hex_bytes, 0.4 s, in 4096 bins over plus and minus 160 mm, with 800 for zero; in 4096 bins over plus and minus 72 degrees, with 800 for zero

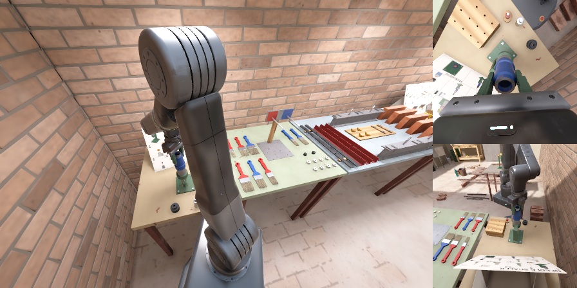R -187 520 489, 0 100 0, -45 0 -89, 46. Base. Camera 768, 0 66 75, 100 0 0

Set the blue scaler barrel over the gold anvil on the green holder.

7FD8008008008008487DF800800800
